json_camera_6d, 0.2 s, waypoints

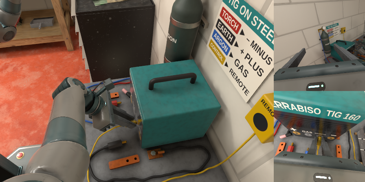R -22 111 693, 60 40 69, 21 75 -62, 18. L -197 -429 695, 95 28 -9, -29 80 -53, 128. Camera 670, 1 -64 -77
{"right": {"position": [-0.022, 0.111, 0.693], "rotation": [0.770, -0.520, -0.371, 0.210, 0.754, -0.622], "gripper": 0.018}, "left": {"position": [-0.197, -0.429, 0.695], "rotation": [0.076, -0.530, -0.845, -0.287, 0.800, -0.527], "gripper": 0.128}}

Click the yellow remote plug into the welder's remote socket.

{"right": {"position": [-0.003, 0.111, 0.694], "rotation": [0.745, -0.534, -0.401, 0.205, 0.754, -0.623], "gripper": 0.000}, "left": {"position": [-0.195, -0.429, 0.696], "rotation": [0.078, -0.529, -0.845, -0.287, 0.800, -0.527], "gripper": 0.128}}
